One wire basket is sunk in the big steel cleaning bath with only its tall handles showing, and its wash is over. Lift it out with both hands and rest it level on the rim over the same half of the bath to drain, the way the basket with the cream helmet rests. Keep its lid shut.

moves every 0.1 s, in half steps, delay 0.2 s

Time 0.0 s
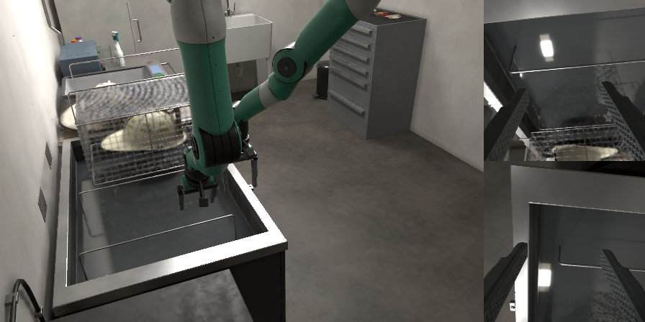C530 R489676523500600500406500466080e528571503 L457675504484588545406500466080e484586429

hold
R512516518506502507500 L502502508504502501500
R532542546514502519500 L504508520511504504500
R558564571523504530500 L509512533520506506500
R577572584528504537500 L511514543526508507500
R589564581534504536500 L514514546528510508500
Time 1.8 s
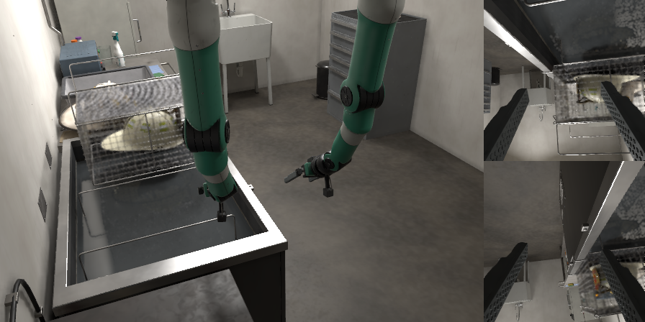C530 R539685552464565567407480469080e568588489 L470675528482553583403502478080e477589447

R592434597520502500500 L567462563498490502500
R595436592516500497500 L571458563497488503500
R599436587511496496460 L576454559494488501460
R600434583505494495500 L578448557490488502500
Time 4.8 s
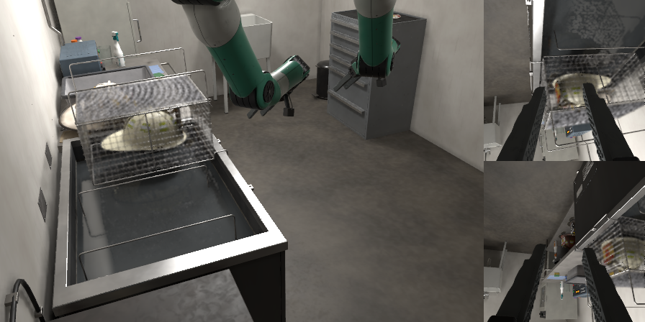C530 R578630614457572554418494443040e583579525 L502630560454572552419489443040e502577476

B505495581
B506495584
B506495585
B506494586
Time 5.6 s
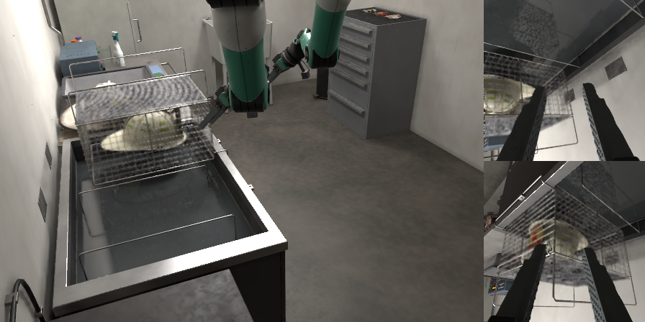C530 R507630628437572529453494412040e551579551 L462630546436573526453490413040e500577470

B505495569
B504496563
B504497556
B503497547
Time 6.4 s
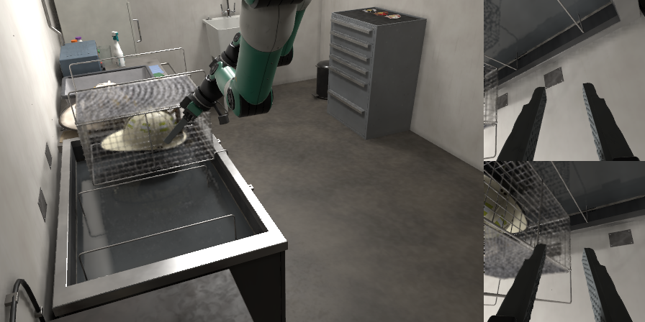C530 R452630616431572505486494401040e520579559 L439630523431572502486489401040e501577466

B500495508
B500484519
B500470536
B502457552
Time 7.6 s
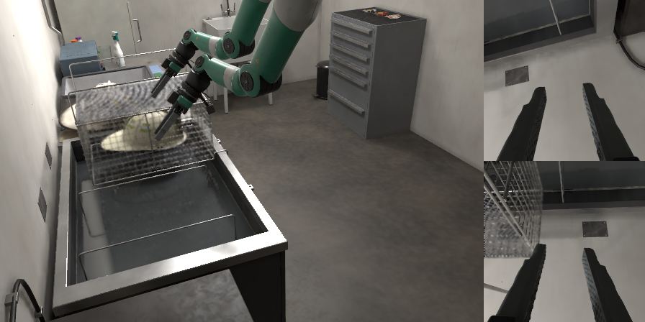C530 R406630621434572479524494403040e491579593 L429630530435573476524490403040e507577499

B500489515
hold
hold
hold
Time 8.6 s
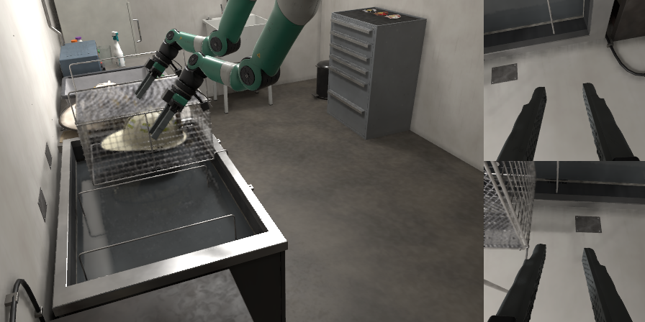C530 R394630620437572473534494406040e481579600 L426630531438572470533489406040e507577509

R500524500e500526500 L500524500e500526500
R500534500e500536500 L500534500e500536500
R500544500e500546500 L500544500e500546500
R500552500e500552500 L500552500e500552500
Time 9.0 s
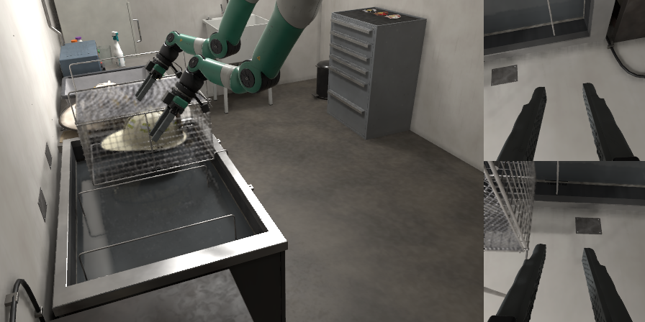C530 R394632620437572473534494406040e481581600 L426632531438572470533489406040e507579509

R500562500e500554500 L500562500e498554500
R500568500e498554500 L500568500e498554502
R500564500e500554500 L500564500e498554500
R500560500e500554500 L500560500e500554500
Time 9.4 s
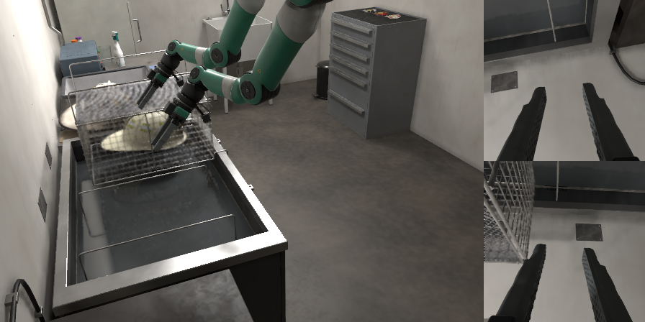C530 R394641620437572472534494406040e481588600 L426641531438572470533489406040e507587509

R500552500e500554500 L500552500e500554500
R500554500e500554500 L500554500e500554500
R500554500e500554500 L500554500e500554500
R500554500e500554500 L500554500e500554500
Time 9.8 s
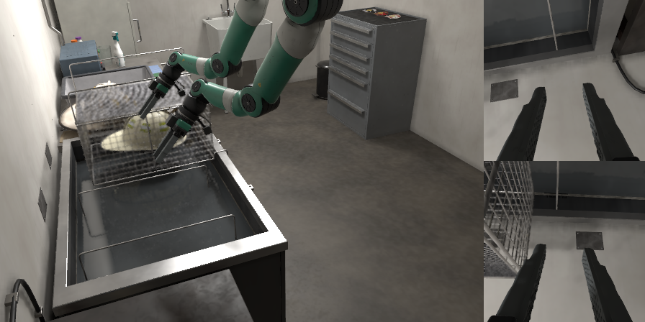C530 R394651620437572472534494406040e481597601 L426651531438572470533489406040e507596509

R500552500e500554500 L500552500e500554500
R500554500e500554500 L500554500e500554500
R500554500e500554500 L500554500e500554500
R500554500e500554500 L500554500e500554500
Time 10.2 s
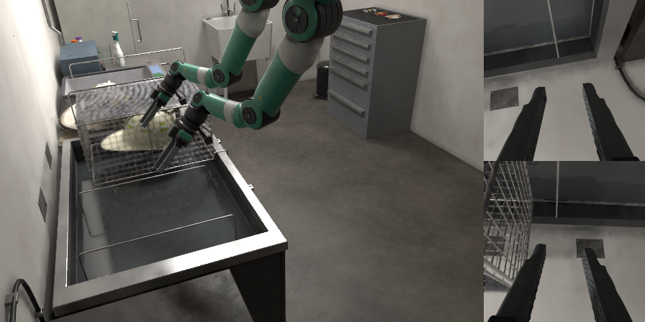C530 R394660620437572472534494406040e481606601 L426660531438572470533489406040e507604509

R500552500e500554500 L500552500e500554500
R500552500e500554500 L500550500e500554500
R500554500e500554500 L500554500e500554500
R500554500e500554500 L500556500e500554500
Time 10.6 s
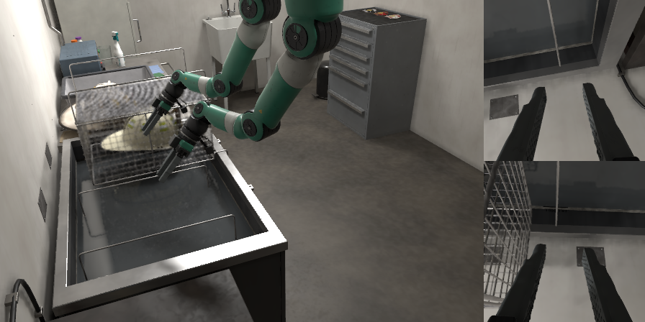C530 R394668620437572472534494406040e481615601 L426668531438572470533489406040e507613509

R500554500e500554500 L500556500e500554500
R500552500e500554500 L500552500e500554500
R500554500e500554500 L500554500e500554500
R500554500e500554500 L500552500e500554500
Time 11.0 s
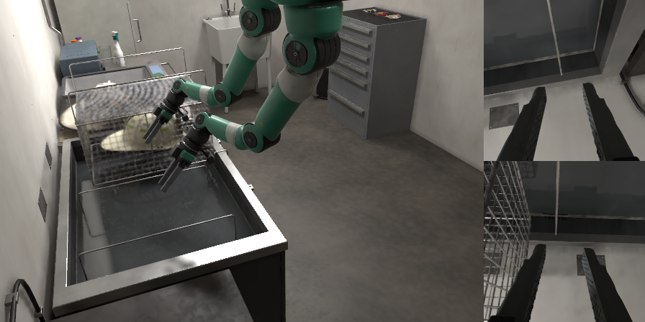C530 R394677620437572472534494406040e481624601 L426677531438572470533489406040e507622509

R500556500e500554500 L500556500e500554500
R500552500e500554500 L500552500e500554500
R500552500e500554500 L500552500e500554500
R500552500e500554500 L500552500e500554500
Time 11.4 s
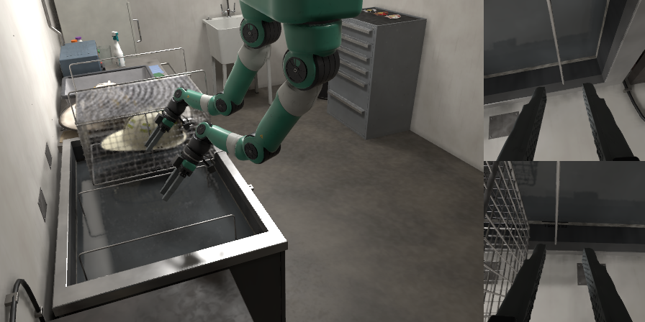C530 R394686620437572472534494406040e481632601 L426686531438572470533489406040e507631509

R500556500e500554500 L500556500e500554500
R500554500e500554500 L500554500e500554500
R500554500e500554500 L500552500e500554500
R500552500e500554500 L500552500e500554500
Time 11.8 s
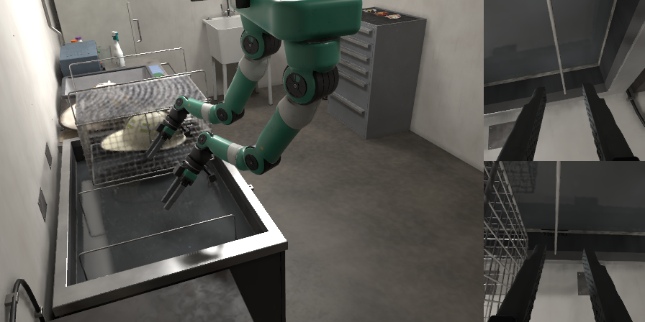C530 R394695620437572472534494406040e481641601 L426695531438572470533489406040e507639509

R500552500e500554500 L500552500e500554500
R500554500e500554500 L500554500e500554500
R500552500e500554500 L500552500e500554500
R500546500e500554500 L500546500e500554500
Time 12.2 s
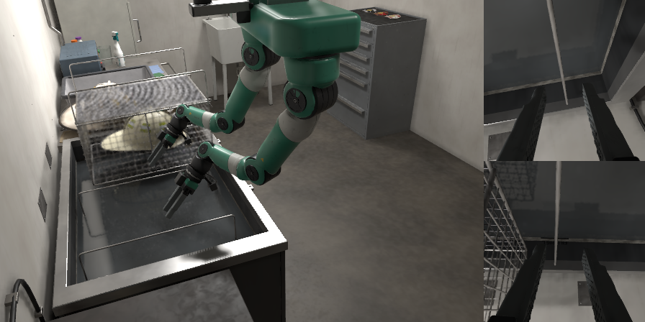C530 R394703620437572472534494406040e481650601 L426703531438572470533489406040e507648509

R500536500e502550500 L500536500e502550500
R500526500e500538500 L500526500e500538500
R500516500 L500516500
hold
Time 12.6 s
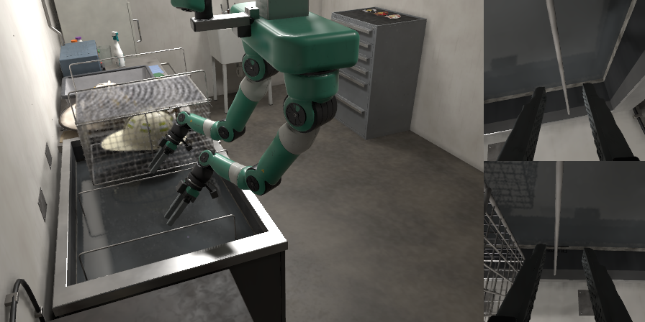C530 R394710620437572473534494406040e481658600 L426710531438572470533489406040e507657509

hold
hold
hold
R476528501 L478528492
R451552500500500500492 L456552485500500500492
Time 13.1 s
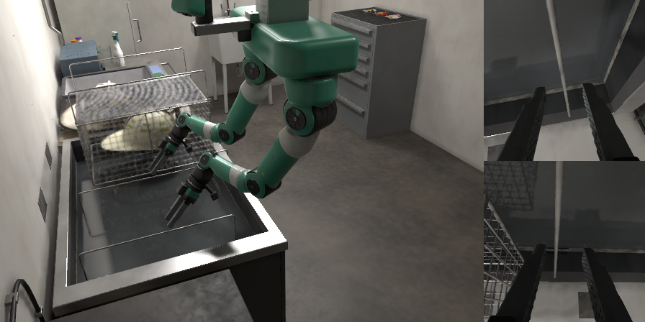C530 R394712620437572473534494406040e481661600 L426712531438572470533489406040e507660509

R435568493 L442568478
R438566487500500500481 L442566476500500500484
R452554484 L455556479
R468540486 L468540482500502500500
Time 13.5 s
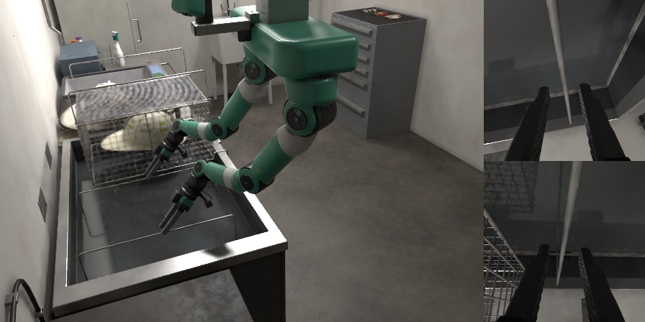C530 R387719619436572472534493406025e475657603 L419719529438572469534489406025e502656511

R482522494502502500500 L481524490
R495512497
hold
R502504500500500500480 L502502500500500500480
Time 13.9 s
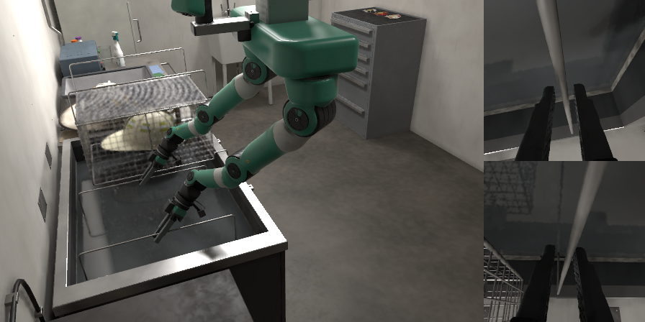C530 R381725617436572472534494406020e463645609 L413726526438572470533489406020e493648514

hold
R500500500
Re502502500
hold
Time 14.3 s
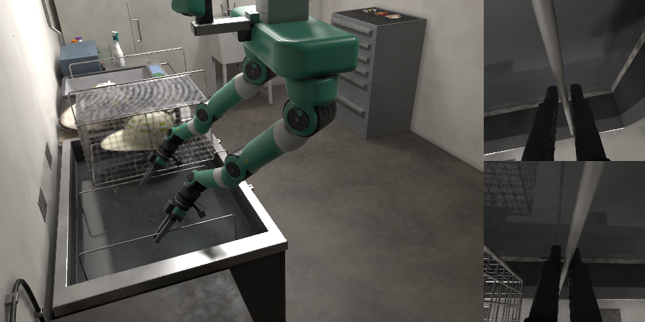C530 R382726617436572472533494406005e462644609 L414726526438572469533489406007e492648515

hold
R498498500 L498500502
R496490499e512518491 L496490501
R491478498e524534480 L492478500
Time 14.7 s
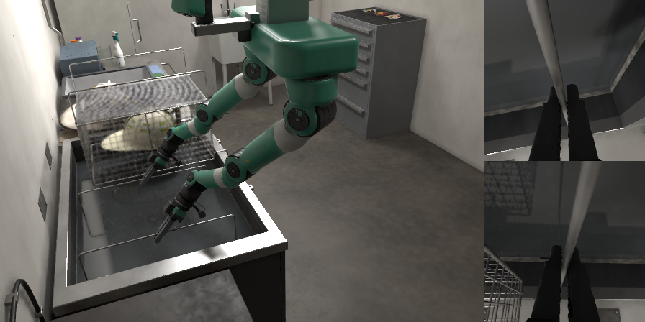C530 R382726617436572473533494406006e462644609 L414726526438572469533489406006e493648514

R485456497 L487456497
R479438496 L479438498
R479442498 L480444500500500502500
R488454503 L486460503
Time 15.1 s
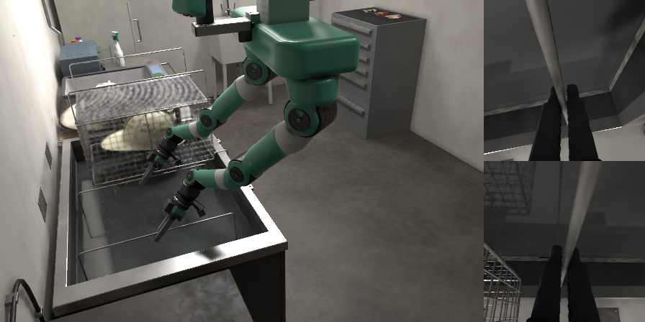C530 R381723616437573472533493406006e465648607 L413723525439573470533489406006e494650513

L495478503
hold
hold
hold
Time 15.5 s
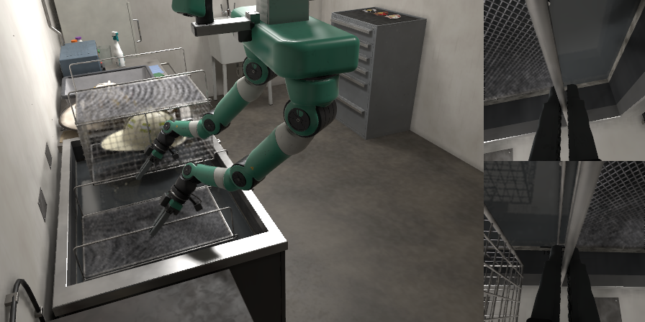C530 R380717616437572473533494406006e467652604 L412717525438572470533489406006e496653510

hold
hold
L495494503
L493494504
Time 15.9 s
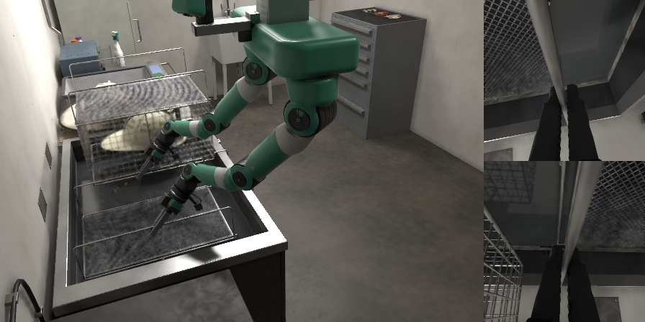C530 R380717616437572472534494406006e468652604 L412717525438572470533489406006e496653510

L491494504
hold
hold
hold
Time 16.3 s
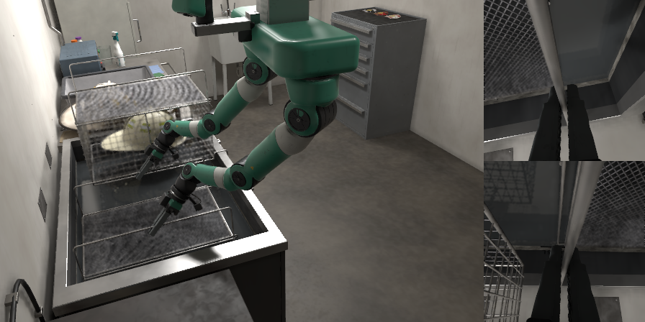C530 R380717616436572473533494406006e468652604 L411717525438572470533489406006e496653510

L495492505
R496486501e502494500 L495486505e498490502
R496476501e502482500 L495476505e498480502
R496460501e502468500 L495460505e498464502
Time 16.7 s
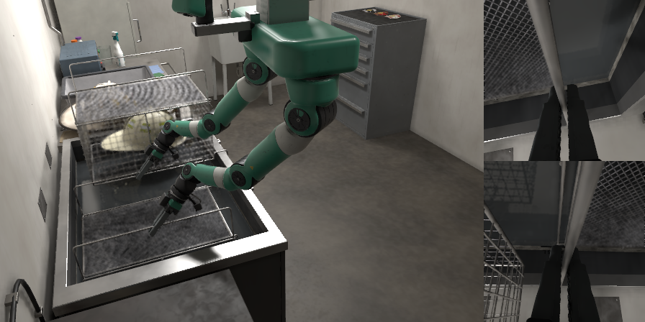C530 R380717616436572473533494406006e468652604 L411717525438572470533489406006e495652511

R496446501e504458499 L495446505e500454500
R498432500e505454497 L495432505e504450499
R498428500e507452496 L497426505e504448499
R498430500e505450497 L497430503e504446499
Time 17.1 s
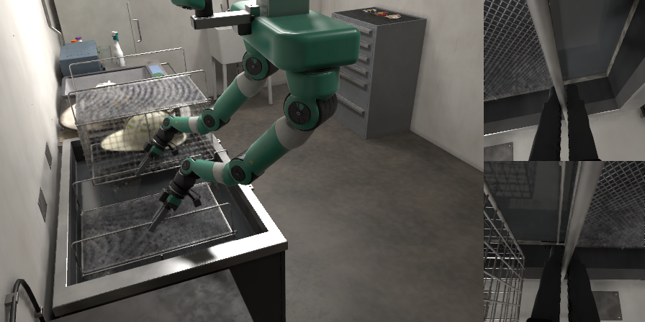C530 R379711616436572473533494406006e467648604 L411712525438572470533489406006e495648511

R498436498e504448499 L497434503e502444500
R498438500e502446500 L495438503e500444502
R498438500e502446500 L495436505e500444502
R498436500e502446500 L495436505e500444502
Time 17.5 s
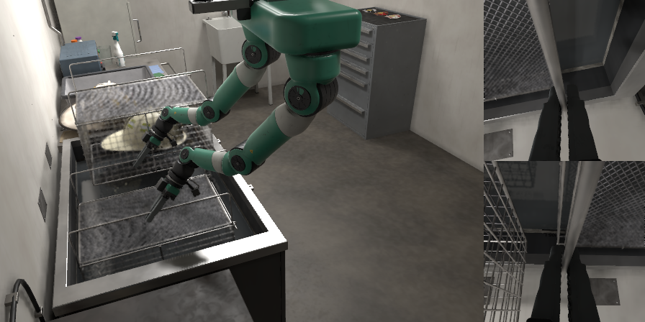C530 R380701616436572473533494406006e468639604 L411702525438572470533489406006e496640510

R498436500e502446500 L497436505e500444502
R498436500e502446500 L497436505e500444502
R498438500e502446500 L495436505e500444502
R498440500e502446500 L495438505e500444502
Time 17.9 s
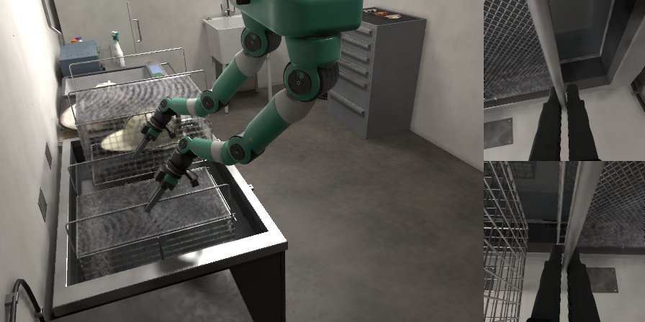C530 R380692616437572473533494406006e468630604 L411692525438573470533489406006e496631510

R498440500e502446500 L495438505e498444502
R498440500e500446500 L495438505e498444502
R498440500e500446500 L495438505e498444502
R498440500e500446500 L495440505e498444502
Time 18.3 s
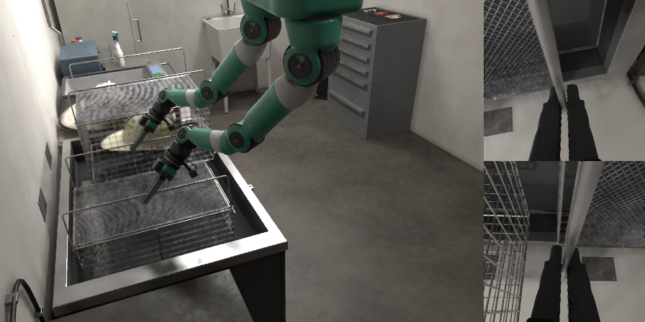C530 R380683616436572473533494406006e468621604 L411683525438572470533489406006e496622510

R498444500e500444500 L495444505e498442502
R498454498e498446502 L497454505e497442505
R498468500e493458504 L497466505e493458506
Re493474504 Le495474505
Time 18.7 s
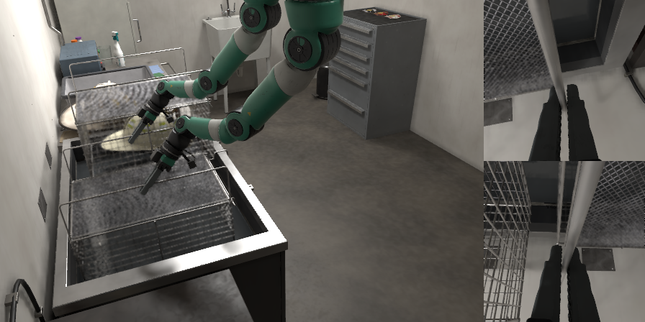C530 R380675616436572473533494406006e468612604 L411675525438572470533489406006e496613510

hold
R498494500
hold
hold
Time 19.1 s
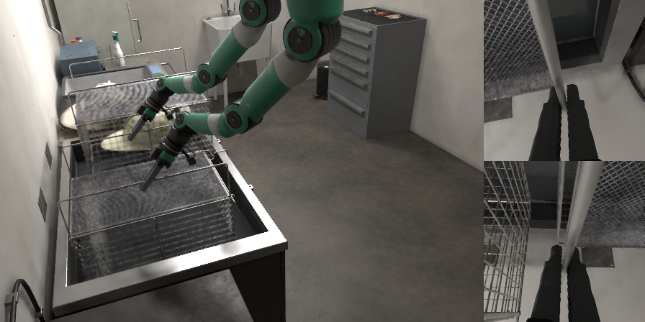C530 R380672616437572473533494406006e467607604 L411673525438573470533489406006e495607511

hold
L495492505
hold
hold
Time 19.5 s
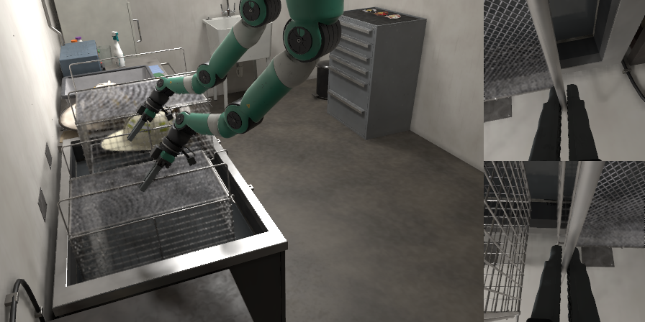C530 R379672616436572473533494406006e467607604 L411673525438572469533489406006e495607511

hold
hold
hold
hold
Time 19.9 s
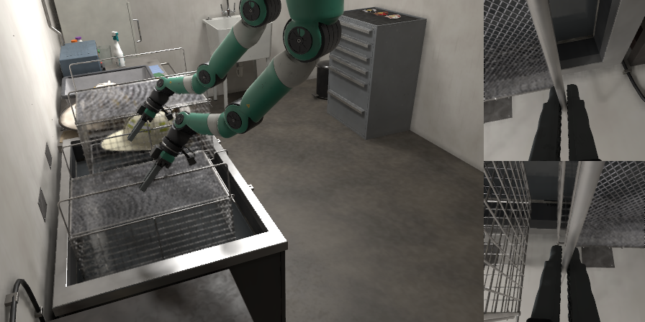C530 R379672616436572473533494406006e467607604 L411673525438572470533489406006e495607511

R502464489 L501464494
R508434478 L504432483
R512398463 L511396467
R517380455 L515376458
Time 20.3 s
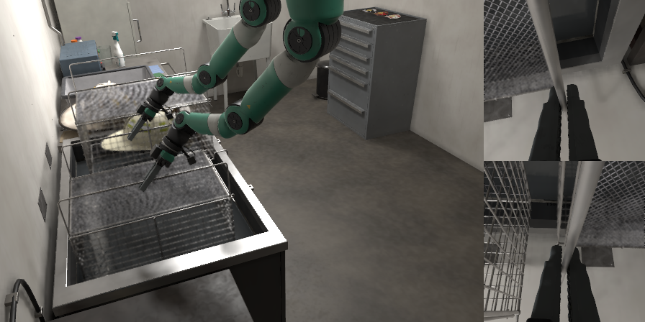C530 R380671616437572473533494406006e468607604 L411671525438573470533489406006e496608510

R520368449 L517366453
R520362449 L518362451
R519360447 L518362451
R519360447 L518360451
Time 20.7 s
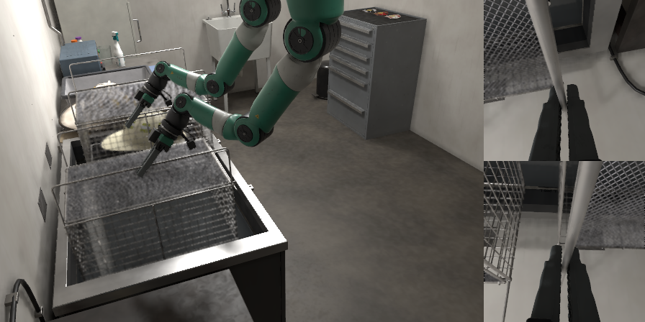C530 R383653609437573473533494406006e474613598 L414653518438573470533489406006e502614504

R519360447 L518360451
R518362449 L517364453
R517376455 L515378458
R512396463 L513398465
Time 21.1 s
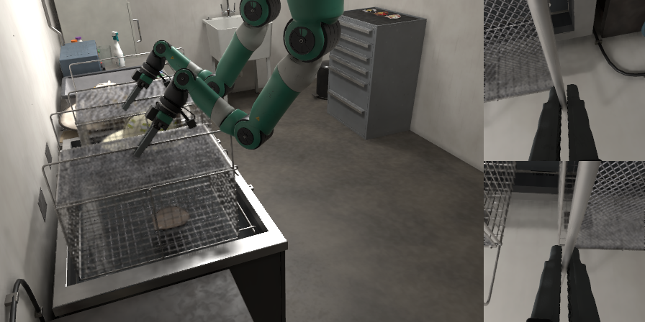C530 R386632600437573473533494406006e474614595 L418632509438573470533489406006e501615502

R509430476 L508432478
R503460487
L498482498
hold
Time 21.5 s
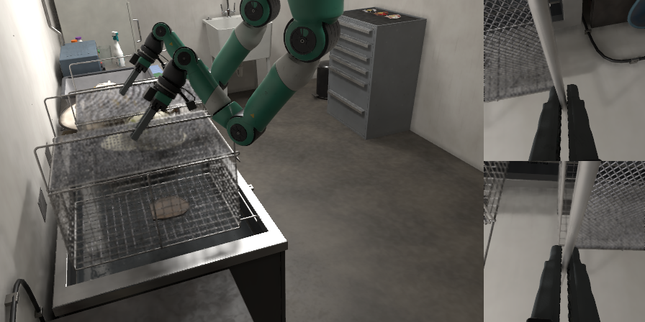C530 R388617595437573473533494406006e469611595 L420617504438573470533489406006e497612502

hold
hold
hold
R498492500
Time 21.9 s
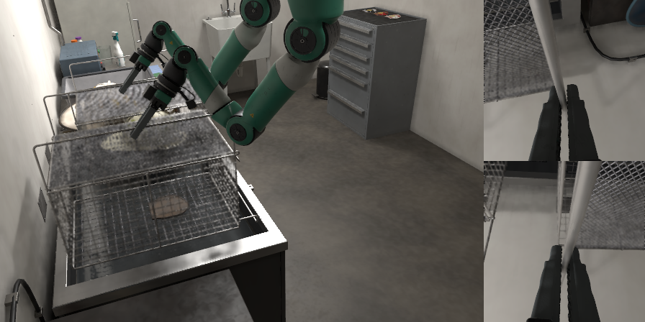C530 R388616594436572473533494406006e468611595 L420617503438572470533489406006e496612502

hold
hold
hold
hold
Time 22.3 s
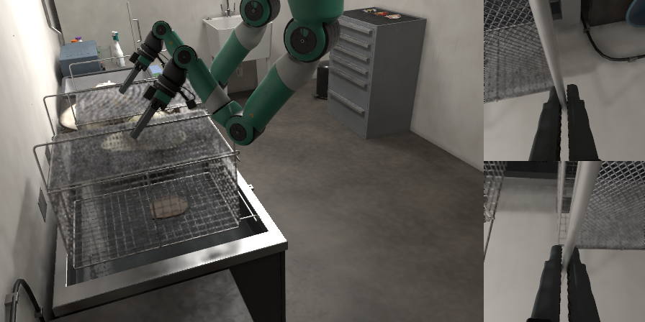C530 R388616594436572473533494406006e468611595 L420617503438572470533489406006e496612502

hold
hold
hold
hold
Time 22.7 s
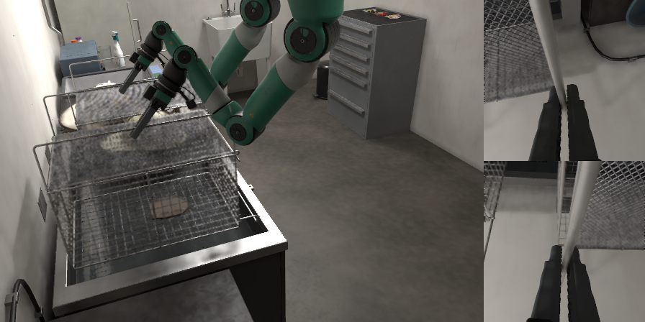C530 R388616594436572473533494406006e468611595 L420617503438572470533489406006e496612502

hold
hold
hold
hold
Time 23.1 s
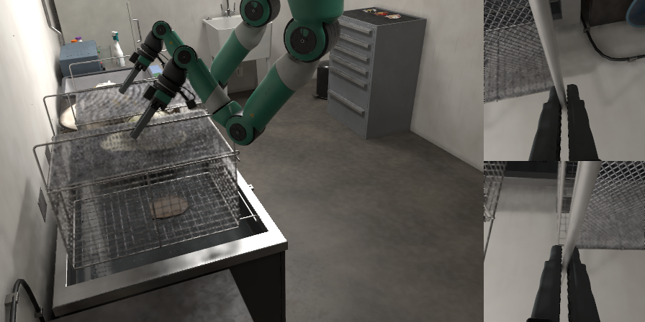C530 R388616594436572473533494406006e468611595 L420617503438572470533489406006e496612502

hold
hold
hold
hold
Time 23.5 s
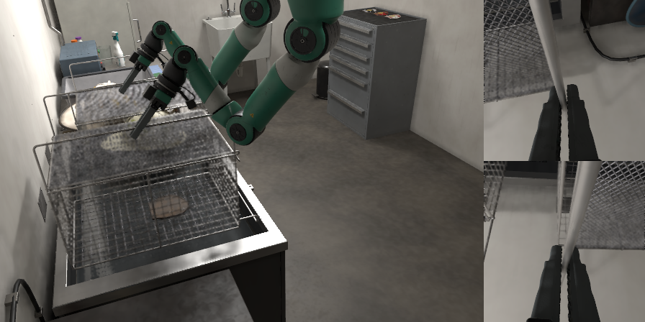C530 R388616594436572473533494406006e468611595 L420617503438572470533489406006e496612502

hold
hold
hold
hold
